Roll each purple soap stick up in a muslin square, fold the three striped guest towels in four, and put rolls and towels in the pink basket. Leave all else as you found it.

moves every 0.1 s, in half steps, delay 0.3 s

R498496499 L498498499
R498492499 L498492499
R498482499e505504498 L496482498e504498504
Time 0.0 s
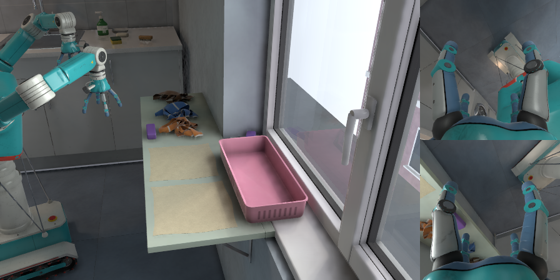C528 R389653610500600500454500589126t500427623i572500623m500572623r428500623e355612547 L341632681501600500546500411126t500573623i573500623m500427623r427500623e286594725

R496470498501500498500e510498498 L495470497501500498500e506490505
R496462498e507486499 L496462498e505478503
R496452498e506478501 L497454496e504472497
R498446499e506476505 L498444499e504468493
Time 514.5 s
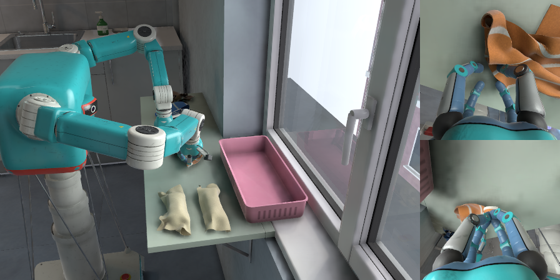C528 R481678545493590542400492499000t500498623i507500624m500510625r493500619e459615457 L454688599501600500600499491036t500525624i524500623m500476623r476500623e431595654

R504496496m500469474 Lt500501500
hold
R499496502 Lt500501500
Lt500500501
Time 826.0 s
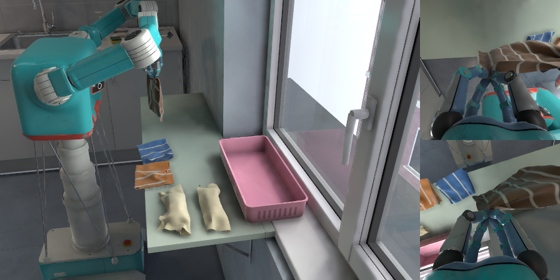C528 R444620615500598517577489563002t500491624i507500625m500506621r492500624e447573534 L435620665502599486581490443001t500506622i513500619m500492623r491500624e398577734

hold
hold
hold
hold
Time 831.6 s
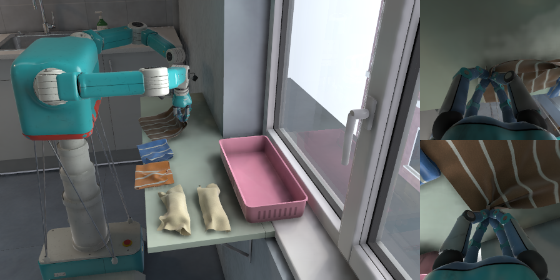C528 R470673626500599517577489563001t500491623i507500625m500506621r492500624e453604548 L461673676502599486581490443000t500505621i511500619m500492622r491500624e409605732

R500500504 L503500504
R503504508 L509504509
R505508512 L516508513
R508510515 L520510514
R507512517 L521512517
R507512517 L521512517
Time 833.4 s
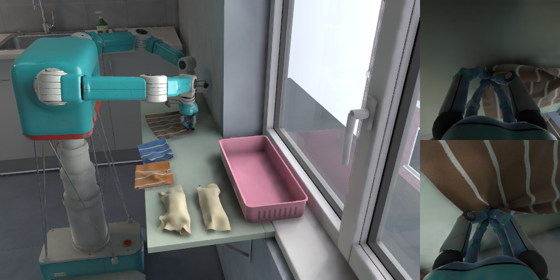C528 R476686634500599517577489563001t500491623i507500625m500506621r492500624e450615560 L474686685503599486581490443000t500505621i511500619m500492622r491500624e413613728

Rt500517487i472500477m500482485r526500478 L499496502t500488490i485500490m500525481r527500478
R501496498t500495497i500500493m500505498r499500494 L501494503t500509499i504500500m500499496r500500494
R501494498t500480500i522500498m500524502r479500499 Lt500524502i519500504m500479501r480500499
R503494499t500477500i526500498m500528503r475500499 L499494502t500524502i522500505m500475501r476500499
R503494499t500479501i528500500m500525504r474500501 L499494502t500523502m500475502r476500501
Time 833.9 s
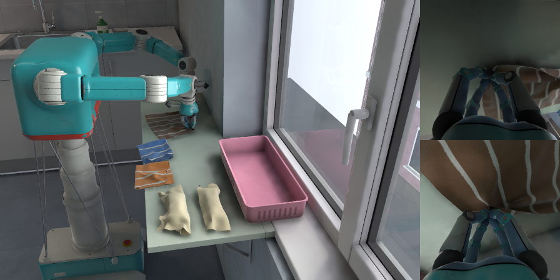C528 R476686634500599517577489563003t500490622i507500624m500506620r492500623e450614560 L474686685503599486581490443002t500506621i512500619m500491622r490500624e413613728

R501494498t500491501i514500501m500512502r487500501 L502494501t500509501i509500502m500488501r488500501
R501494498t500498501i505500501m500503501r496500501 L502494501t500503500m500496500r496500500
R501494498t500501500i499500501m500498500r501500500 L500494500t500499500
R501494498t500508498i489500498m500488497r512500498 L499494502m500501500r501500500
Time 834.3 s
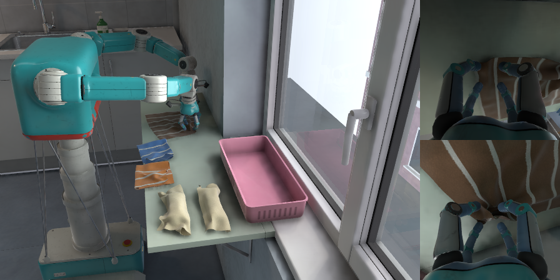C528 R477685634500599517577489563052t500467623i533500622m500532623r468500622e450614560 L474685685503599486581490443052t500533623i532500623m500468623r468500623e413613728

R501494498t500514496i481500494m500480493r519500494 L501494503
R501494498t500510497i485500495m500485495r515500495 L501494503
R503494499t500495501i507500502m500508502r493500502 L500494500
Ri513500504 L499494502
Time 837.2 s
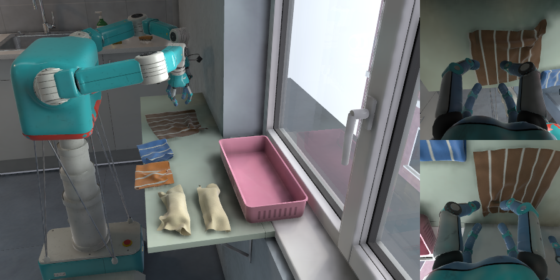C528 R467652625500599514543487590049t500468623i532500623m500531623r468500623e452592547 L466650675501600493582495442051t500532623i532500624m500468623r468500623e412594727

R480508513498502499500r505500500 L505508494500522500500t500495500m500504500r505500500e509504491
R477510515497502501500t500504500i495500500m500495500r505500500 L506512492501528498500t500495500i495500500m500504500r505500500e510502489
R477510515496502500500t500504500i496500500r505500500 L505512489501532498500t500496500i496500500m500504500r505500500
R476510517t500502500i496500499m500496499r504500499 L507512490501532498500t500496499i495500499m500505499r505500499
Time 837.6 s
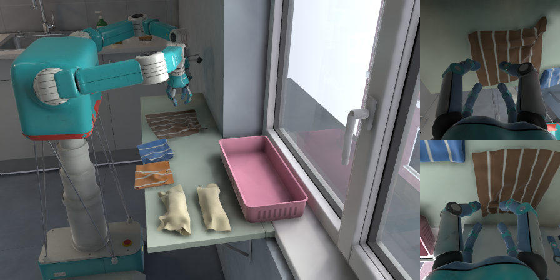C528 R466653626500599513543488590043t500471623i529500623m500528623r471500623e452593549 L467651675501600493577495436044t500528623i528500623m500471623r471500623e413595726

R474508516498502499500t500511496i483500493m500483493r516500493 L507510490501532498500t500489496i484500494m500517494r516500494
R474510516497502501500t500503500i495500499m500495499r504500499 L505512489501532498500t500497499i496500499m500503499r504500499
R476510517497500501500t500509497i487500495m500487495r513500495 L506512492501530498500t500493497i490500496m500510496r510500496
R476510517496502498500t500496503i508500504m500508504r493500504 L506512492501530498500t500506502i508500503m500493503r493500503
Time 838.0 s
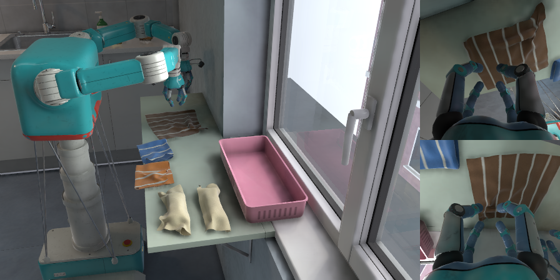C528 R461656630500599511544490589035t500475623i524500623m500524623r476500623e451594553 L469654673500600494559495419034t500523623i523500623m500476623r476500623e416596724

R476510517496502498500t500496502i508500503m500508503r493500503 L507512490501532498500i507500503
R474510516 L505512489501532498500
R476510517497502501500 L507512490503530499500
R476512517 L506512492503530499500
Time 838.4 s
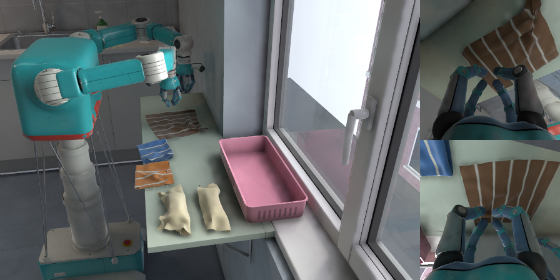C528 R455658634501600508545492589022t500481622i516500621m500516621r483500621e450595558 L471658671500600495538496408024t500519621i518500621m500482621r482500621e418599721

R476512517497502501500 L504512491501532498500
R474510516496502500500 L507512490501532498500
R476508517 L507512490501532498500
R476510517498500499500 L505512489501532498500
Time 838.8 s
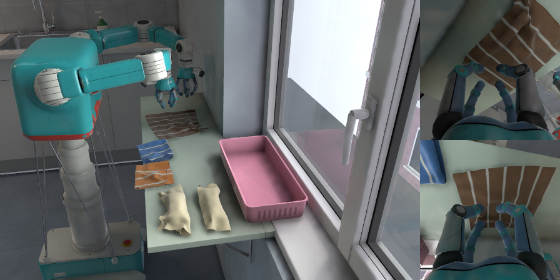C528 R450662637500600507546494588033t500477623i524500623m500523623r477500623e449596563 L472661669499600497515497401034t500524623i523500623m500477623r477500623e420601719

R476510517497502501500e489498526 L507512490501532498500
R474510516497502501500e489500526 L507510490501530498500e504506491
R476510517496500498500 L506510492501530498500e509506487
R476512517 L507512490501532498500e510508485
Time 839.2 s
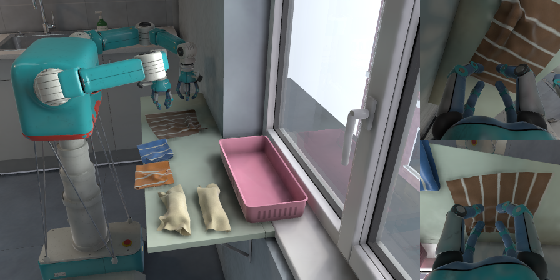C528 R446664641500600504547496588033t500477623i524500623m500523623r477500623e448597567 L474664667499600498493498400034t500524623i523500623m500476623r477500623e421603717

R476510517498502499500 L507512490501532498500
R477510515497502501500 L506512492501530498500
R480506513497502501500 L504508493501524498500
R487504509 L501504494501516498500
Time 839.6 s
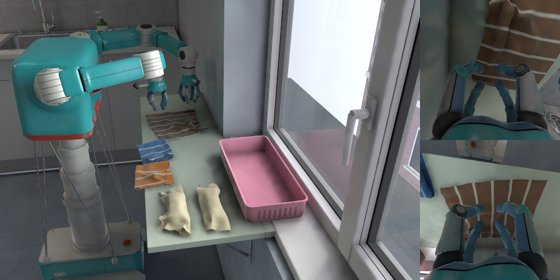C528 R440667645500600502548498588033t500477623i524500623m500523623r477500623e444598574 L476668664500600499466499406034t500524623i523500623m500476623r477500623e424605713

R494500504 L499500497
L498498499500502500500
hold
hold
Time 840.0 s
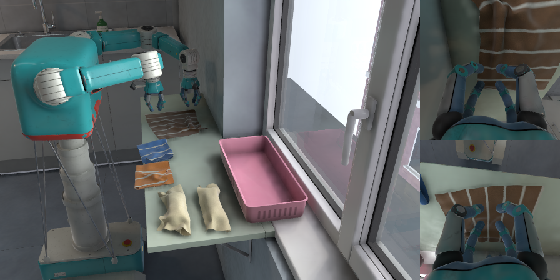C528 R437669648500600500549500587033t500477623i524500623m500523623r477500623e443599577 L477670663501600500451500413034t500524623i523500623m500476623r477500623e424606712

R498506499 L499506497
R496516498 L499514497
R496526500 L502522496
R493532501 L503528495
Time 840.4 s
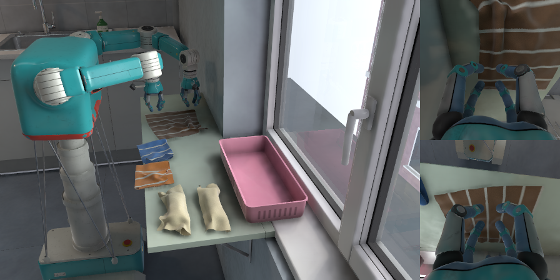C528 R437669648500600500549500587033t500477623i524500623m500523623r477500623e443600577 L477670663500600500451500413034t500524623i523500623m500476623r477500623e425606712

R494534499 L502530492
R496534498 L501530494
R496534500 L501532494
R496534500 L503532495
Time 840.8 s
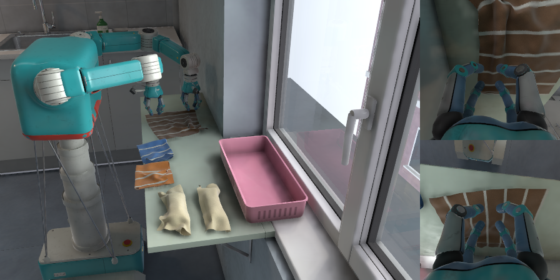C528 R436676648500600500549500587033t500477623i524500623m500523623r477500623e443604578 L478676662500600500451500413034t500524623i523500623m500476623r477500623e425610710

R497532501 L501532498
R498532499 L498530499
R498526499 L498524499
R498516499 L498516499
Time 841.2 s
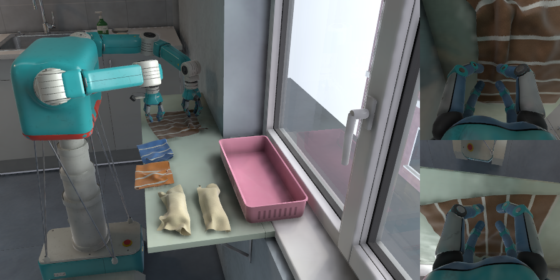C528 R435683648500600500549500587033t500477623i524500623m500523623r477500623e442608579 L479683661500600500451500413034t500524623i523500623m500476623r477500623e426613708

R498506499 L498508499
hold
hold
Rt500505500i496500500m500495500r504500500 Lt500496500i495500500m500504500r504500500
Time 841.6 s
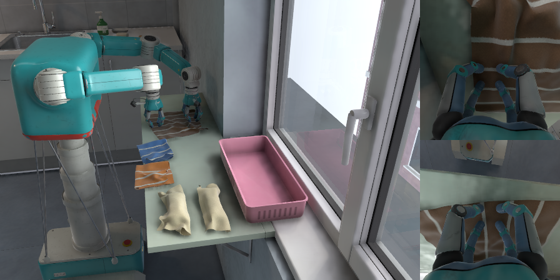C528 R435689648500600500549500587033t500477623i524500623m500523623r477500623e441612579 L479689661500600500451500413034t500524623i523500623m500477623r477500623e426616707

hold
Rt500505500r505500500 Lt500496500r504500500
Rt500505500i496500500m500495500r505500500 Lt500496500i495500500m500504500r505500500
Rt500505500i496500500m500495500r505500500 Lt500496500i496500500m500504500
Rt500505500i496500500m500495500r505500500 Lt500496500i496500500r505500500
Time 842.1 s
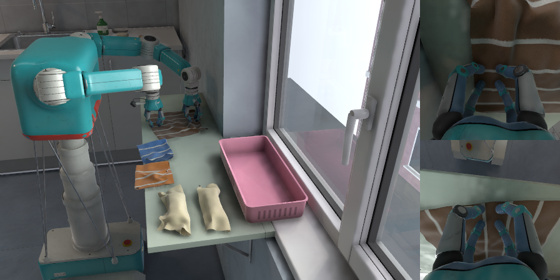C528 R435689648500600500549500587027t500480623i521500623m500521623r479500623e441612579 L479689661501600500451500413029t500521623i520500623m500479623r479500623e426616707

Rt500505500i496500500m500495500r506500500 Lt500495500i495500500m500504500r505500500
Rt500505500i495500500m500494500r506500500 Lt500495500i495500500m500504500r505500500
Rt500505500i495500500m500494500r506500500 Lt500495500i495500500m500504500r506500500
Rt500506500i494500500m500498500r506500500 Lt500494499i495500500m500505500r506500499
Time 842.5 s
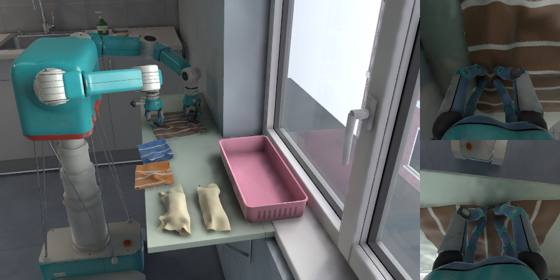C528 R435689648500600500549500587018t500486623i518500623m500517623r483500623e441612579 L479689661501600500451500413022t500517623i516500623m500482623r483500623e426616707

Rt500506499i494500499m500499499r506500499 Lt500499499i495500500m500505500r502500499
Rt500506500i494500500r506500500 Li495500500m500505500
Rt500506499i493500499r506500499 Li494500499m500506499
Rt500506499i498500499r506500499 Li494500500m500506500
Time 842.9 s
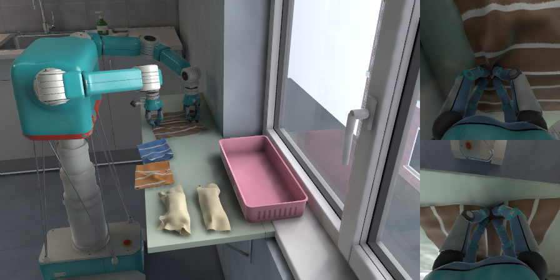C528 R435689648500600501549499587010t500491624i514500624m500515624r489500624e442612579 L478688661500600500451500413016t500514624i511500623m500486623r486500624e426616707

Rt500501499i499500499r508500501 Li494500502m500506500
Rr508500501 Li494500502m500501500
Rt500502499i498500499r508500500 Lt500499499i493500500m500503498r502500499
Rt500513493i486500493m500487494r514500489 Lt500491495i487500489m500515491r513500493
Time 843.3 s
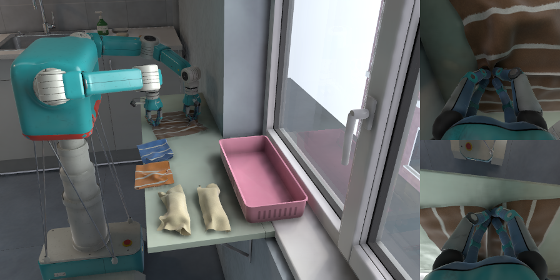C528 R435689648500600501549500587006t500494624i512500624m500514623r493500624e442612579 L479688661501600500451500413013t500515623i505500624m500489624r485500623e426616707

Rt500522486i476500484m500476485r524500477 Lt500483491i478500479m500527482r524500485
Rt500527481i471500477m500471478r530500468 Lt500479487i472500470m500532475r531500478
Ri474500479m500477482r530500471 Li473500473r529500480
Ri476500481r529500473
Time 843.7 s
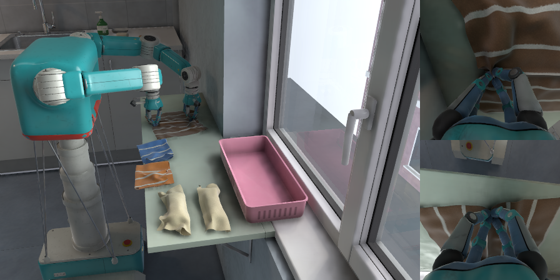C528 R435689647500600500549500587004t500492625i508500622m500510622r498500626e442612579 L479688661501600500451500413009t500513622i500500624m500491623r487500622e426616707

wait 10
R500498500 L497496501
R500490500 L496488500
R500478500e502482501 L496478500
R500470500 L498470499
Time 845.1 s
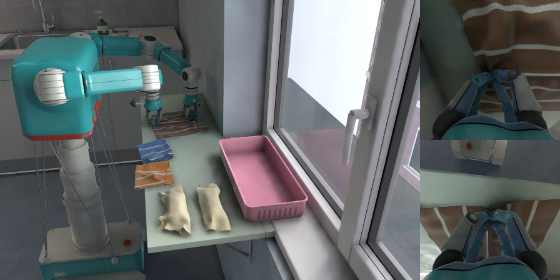C528 R435689647500600500549500587000t500494624i505500620m500507620r497500623e442612579 L479688661500600500451500413005t500511621i500500623m500493622r488500621e426616707

R500470500 L497468501
R500470500 L497468501
R500468500 L496468498
R500470500 L496470498
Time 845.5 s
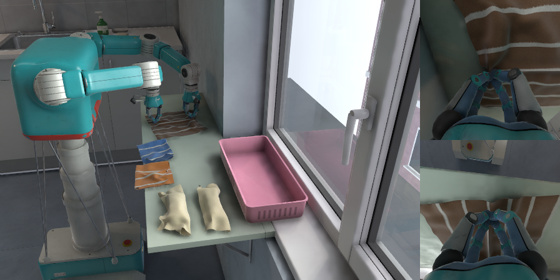C528 R436685648500600500549500587000t500494624i505500620m500507620r497500623e442609579 L478684661500600500451500413005t500511621i501500623m500493622r489500621e426614708

R500476500 L498476499
R497484501t500522484i479500484m500481486r526500477 L498482499
R497492501t500516490i488500492m500489493r518500486
R498496499t500508495i497500498m500499499r508500494 L497496501
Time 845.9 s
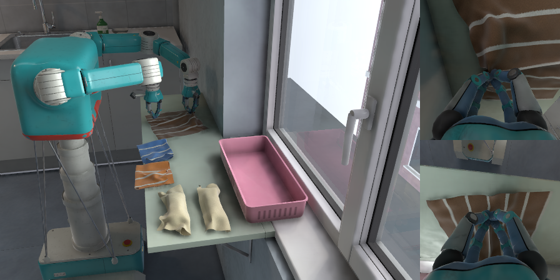C528 R436678648500600500549500587000t500494624i505500620m500507620r497500623e443605578 L478677661500600500451500413005t500511621i501500623m500493622r489500621e426610709

Rt500505497i502500500m500503501r503500497
hold
Rt500505497
hold
Rr504500497
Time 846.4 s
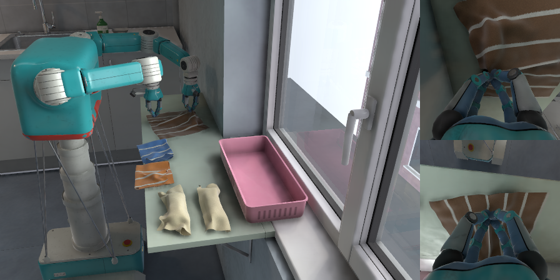C528 R436677648500600500549500587005t500492624i507500620m500511621r495500623e443604578 L478677661500600500451500413005t500511621i501500623m500493622r489500621e426610709

Rt500502499i502500503m500500502r499500500
R498498499
Ri501500502
Ri498500500m500497500
Ri496500500m500496500
Rt500489498i508500500m500505500r487500500
R500500500t500481499i517500500m500514500r479500500
R499502502t500481499i519500500m500516500r479500500 L498498499
R499504502t500488500i514500500m500513500r486500500
R499504502t500496500
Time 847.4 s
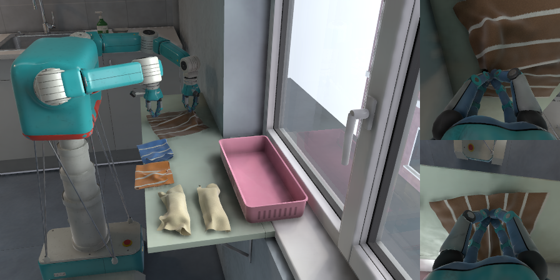C528 R436677648500600500549500587011t500487624i510500623m500511623r490500623e443604578 L478677661500600500451500413005t500511621i501500623m500493622r489500621e426610709

R499506502r498500500 L496500498
R499506502t500501500
R499504502
R500502500 L498498499
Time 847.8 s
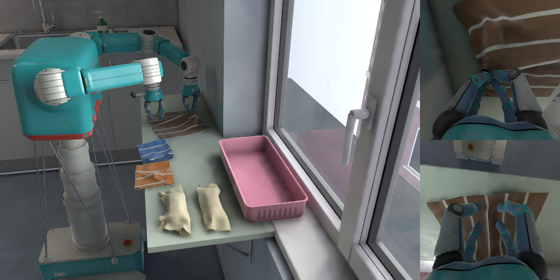C528 R436679648500600500549500587041t500472623i526500623m500526623r473500623e442606578 L478677660500600500451500413005t500511621i501500623m500493622r489500621e426610709

R500504500
R499504502t500501500r501500500 L498500499
R499504502
R499504502 L497498501
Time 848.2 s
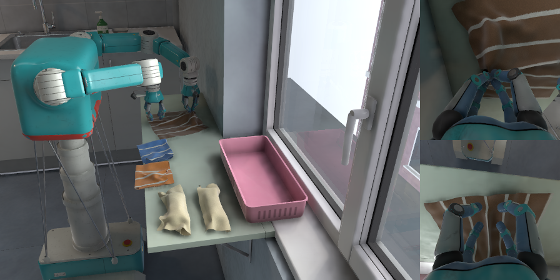C528 R436680648500600500549500587040t500473623i527500623m500526623r473500623e442606579 L478677660500600500451500413005t500511621i501500623m500493622r489500621e426610709

L497498501
R498500499
L498498499
hold
